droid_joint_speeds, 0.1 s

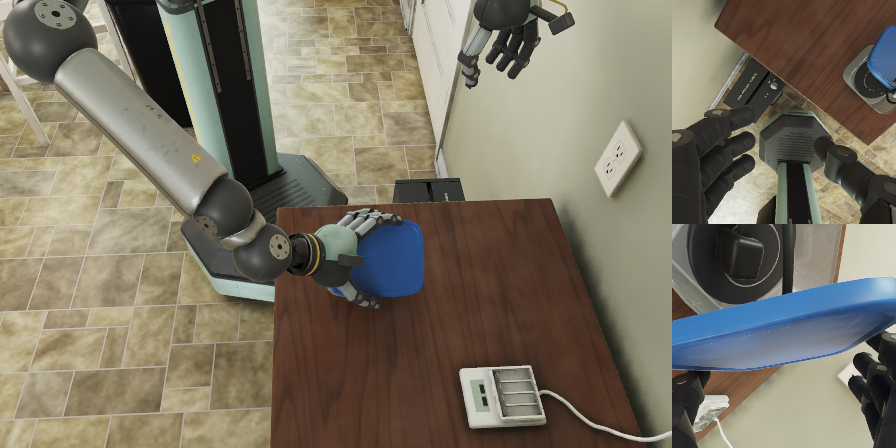R joints 79 32 -114 58 -17 43 18, 693 -120 110, 13 78 -61, -57 56 59, 119, tips 0 -71 145, 23 71 146, 0 65 148, -23 63 148. L joints 119 14 -122 74 -75 34 -124, 625 128 326, 0 0 -100, 0 -100 0, 47, tips 0 33 145, 23 -31 147, 0 -31 147, -23 -31 147. Torso joints 761. Camera 1020 -442 813, -48 35 -80, 59 81 0

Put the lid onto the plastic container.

[0.11, 0.25, 0.00, 0.68, -0.02, -0.59, -0.08, 0.16, 0.000, 0.000, 0.000, 0.000, 0.000, 0.000, 0.000, 0.000, 0.000, 0.000, 0.000, 0.000, 0.00, 0.00, 0.00, -0.01, 0.00, 0.00, -0.01, 0.67, 0.000, -0.030, -0.005, 0.000, 0.021, 0.000, 0.000, 0.021, 0.000, 0.000, 0.021, 0.000, -0.001]
